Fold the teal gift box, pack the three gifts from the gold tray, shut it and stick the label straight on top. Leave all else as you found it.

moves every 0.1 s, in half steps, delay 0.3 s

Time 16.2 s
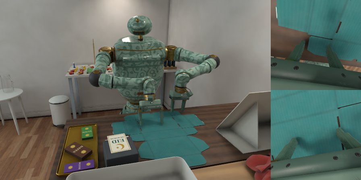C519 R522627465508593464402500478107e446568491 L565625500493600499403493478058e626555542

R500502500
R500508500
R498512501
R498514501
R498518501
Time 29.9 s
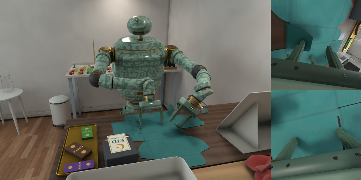C519 R522628465509592462402500478107e446570491 L553614449443581486421441482058e604564525

L549500576508500471505
L558512574508500471500
L572522566507502472503
L576528558508502474500
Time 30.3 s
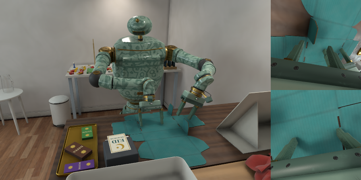C519 R522628465509592462402500478107e446570491 L565611461464593491410463479067e616557532

L574534555509500476500
L557542540507500480500
L540548523504500485500
L524544509503500490500
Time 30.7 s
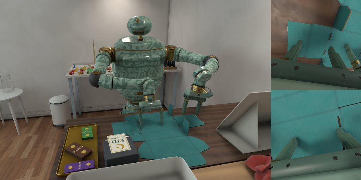C519 R522628465509592462402500478107e446570491 L579616476483598495404482478070e625555541

L511532502
L504518499502500499500
hold
hold
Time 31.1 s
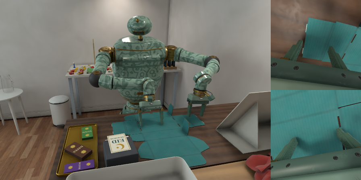C519 R522628465509592462402500478107e446570491 L587624481492600498403492478070e626558543

hold
L500504497
L500510497
L502512499
L502512499502502499500
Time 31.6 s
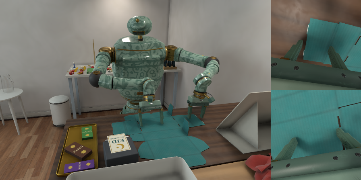C519 R522628465509592462402500478107e446570491 L587626481493600498403493477070e626559543

L502512499
L500512497500500500500
L500512497
L500512497
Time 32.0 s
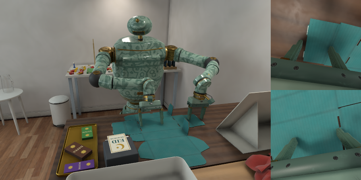C519 R522628465509592462402500478107e446570491 L587628481493600499403493478070e626560542

L500502497
hold
hold
hold
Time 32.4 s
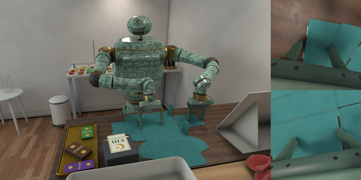C519 R522628465509592462402500478107e446570491 L587629481494600498403494478070e626560542

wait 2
L493502498
L485502496
L482502493
L485502494
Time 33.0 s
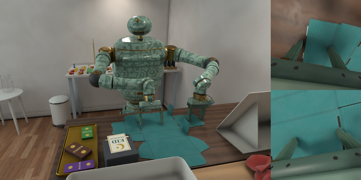C519 R522628465509592462402500478107e446570491 L587629481493600498403493478070e626560542

hold
L489500496
L491496494
L491490494
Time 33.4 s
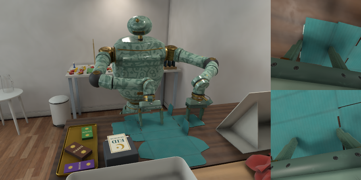C519 R522628465509592462402500478107e446570491 L585629480494600499403494478071e624560541

L489482496499500508500
L488474494496502515500
L484468495496502521500
L481464494495500526500
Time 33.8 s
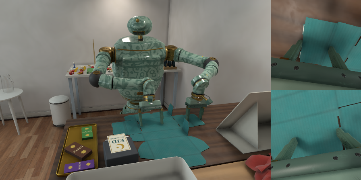C519 R522628465509592462402500478107e446570491 L585627480494600499403494477072e625559541

L475462494494500532500
L468460491494502535500
L463464490493502538500
L463472490493500538500
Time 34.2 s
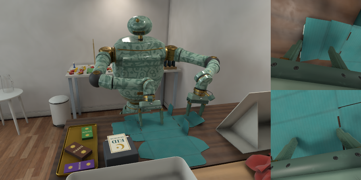C519 R522628465509592462402500478107e446570491 L583620480480598495405480478072e628558545

L472488493495500526500
L484502495
hold
hold
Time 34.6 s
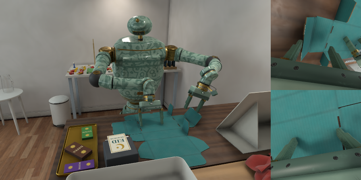C519 R522628465509592462402500478107e446570491 L578611479459591490412458480070e631559549

hold
L513516500504500489500
L534524505507500472500
L542540506508500467500
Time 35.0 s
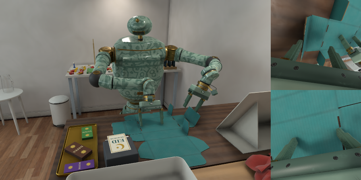C519 R522628465509592462402500478107e446570491 L577610479457590490412456480070e631559549

L539558506506500465500
L526568501506500465500
L509560498506500471500
L495536496504500482500
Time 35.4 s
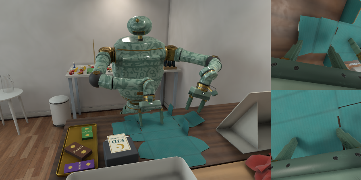C519 R522628465509592462402500478107e446570491 L584617480476597495406475479070e629558546

L486512495
L482488493
L481472494
L480466493
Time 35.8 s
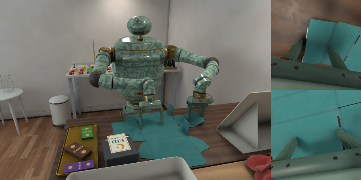C519 R522628465509592462402500478107e446570491 L585627480493600498403493478070e625560541

L475466494500500500484
L477474492500500497500
L477482492502500496476
L481494494
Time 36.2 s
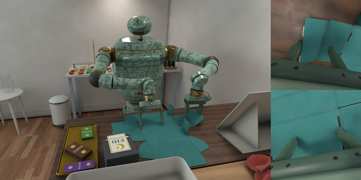C519 R522628465509592462402500478107e446570491 L581621479493600498403493478069e624556539

L488504494502500496482
L498508497501500494500
L506504498502500493500
L509504498
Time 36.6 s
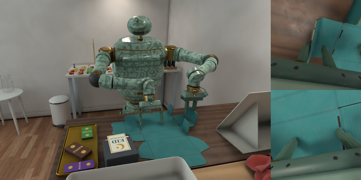C519 R522628465509592462402500478107e446570491 L577617479496600499403496478018e621554536

hold
hold
L500502497500500500486
hold
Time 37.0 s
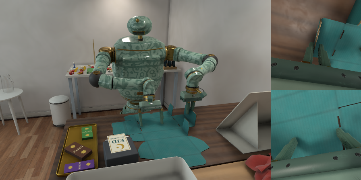C519 R522628465509592462402500478107e446570491 L577618479500600500403500478014e620554535

hold
hold
hold
hold
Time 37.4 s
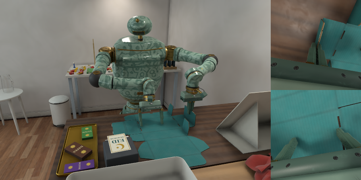C519 R522628465509592462402500478107e446570491 L578618479500600500403500478002e620554535

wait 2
L495488496500500500507
L489470496
L481460494
L472456493
L464458492
L457462490
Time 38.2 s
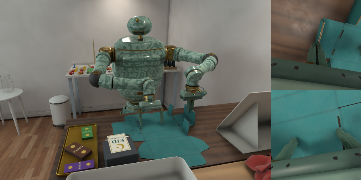C519 R522628465509592462402500478107e446570491 L577613478501600500403501478002e619550534

L452472489
L448480487
L449490488
L457498490
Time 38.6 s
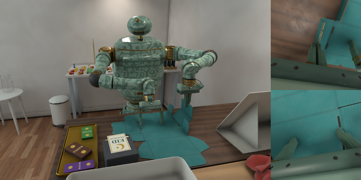C519 R522628465509592462402500478107e446570491 L570604477502600501403502478003e614544530

L474504492
L492508496
L513512500
L530516503
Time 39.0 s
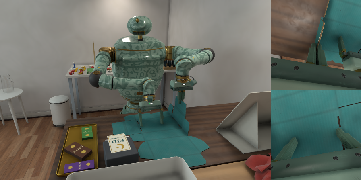C519 R522628465509592462402500478107e446570491 L561600475501600500403501478002e609542526

L542522506
L545528506
L539530506
L531528504
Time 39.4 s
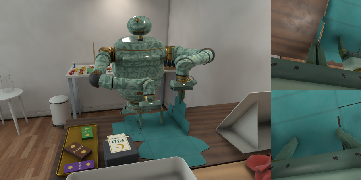C519 R522628465509592462402500478107e446570491 L564601476501600500403501478002e613543529

L518518501
hold
hold
hold
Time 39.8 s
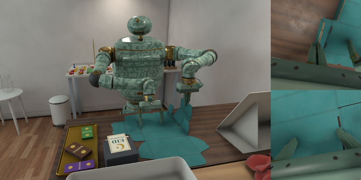C519 R522628465509592462402500478107e446570491 L572606477501600499403500478002e617546533

R496516505506500501487 L499504498501500502526
R494500509510500500476 L500502497501500502527
R487474520516498498500 L502486499
R479448526519498496489 L498466501500500500512
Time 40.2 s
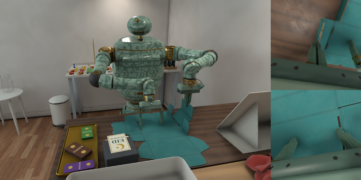C519 R522628465509592463402500478107e446570491 L572606477500600500403500478017e618546533

R459448536523498498500 L488450501497500500500
R437468542526498501490 L472446496496500498516
R420486547526500501500 L442464489493500498500
R410500550525500504496 L412488483488500497520
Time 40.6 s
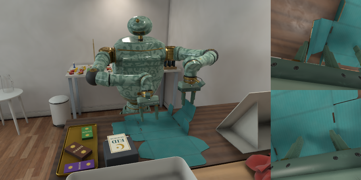C519 R517620470510596475403504477072e439564490 L572600477500600499403500478041e617543533

R412508549524500505500 L397510480486500498500
R418514544521500504500 L399528478486500498524
R438524534518500504500 L422552479489500498500
R457532522512500503500 L448570481490500500505
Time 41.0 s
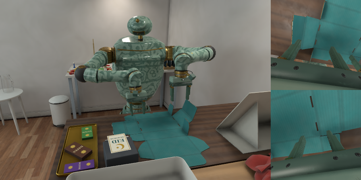C519 R499619480509599492403507478058e423562493 L555596473502600491403500478077e607539526

R477532510 L474584485493500500500
R490524503 L488586487494502499500
R498514501 L494580492
L499570498
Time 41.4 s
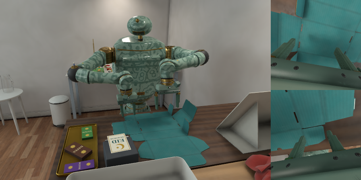C519 R489625484507600501403507479058e414564497 L543610469504599485403500477107e598547520

L503554500
L501536502
L500518503498500501500
L500506500
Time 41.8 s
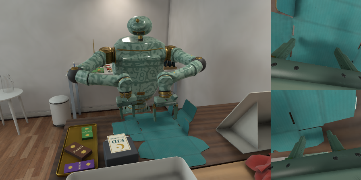C519 R489626484507600501403507479058e414565498 L542624468504599484402500478107e595556520

hold
hold
R498500501
hold
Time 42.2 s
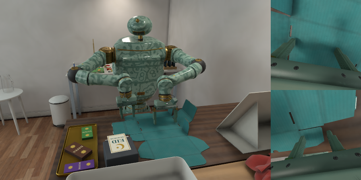C519 R489626484507600501403507479058e414565498 L542627468504599483402500478107e596558520

L500498503
L499496506
hold
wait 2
L501502502
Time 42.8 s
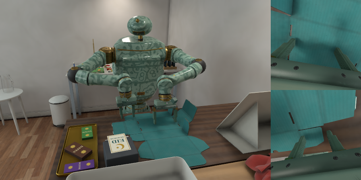C519 R489626484507600501403507479058e414565498 L542627468503599483402500478107e596558520

L501506502
L500510500
L500512500
L498514501
L500516503
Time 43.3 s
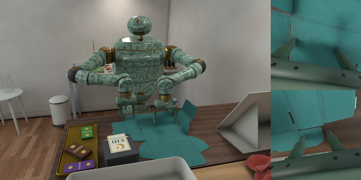C519 R489627484507600501403507479058e414565498 L542628468503599483402500478107e596559520

L500522503
L500524503
L500526503
hold
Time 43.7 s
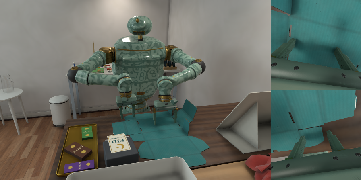C519 R489626485507600501403507479058e414565498 L542628468504598482402500478106e596559520

hold
L500528503
R500504497
R500508497502500499500
R500510497
R500510497
R500510497
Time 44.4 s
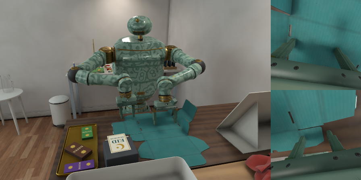C519 R489627485507600501403507479058e414566498 L542628468504598482402500478106e596559520

R500510497
R500502497
hold
hold
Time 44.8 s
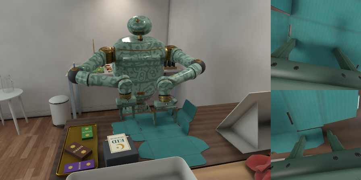C519 R489629485507600502403507479057e414566498 L542628468504598482402500478106e596559520

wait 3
R508502501
R517502502
R520502503
R516502501
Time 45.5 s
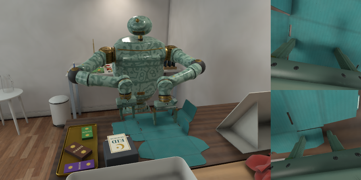C519 R489629485507600502403507479058e415566498 L542628468504598482402500478106e596559520

R509500498
R509500498
R509496498
R509490498 L498528501
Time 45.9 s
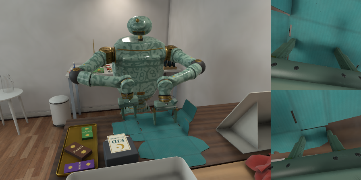C519 R491629485506600501402506479059e417567497 L542628468504598482402500478106e596559520

R509482498501500492500
R509476498502500486500
R512472499504500479500
R516468501505500476500
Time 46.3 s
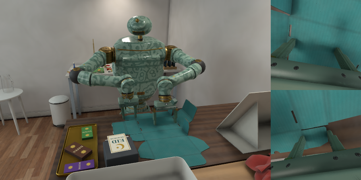C519 R491627485506600502402506479059e416566497 L542628468504598482402500478106e596559520

R520466503506500471500
R524464502508498467500
R528466504508498464500
R531470504508500464500
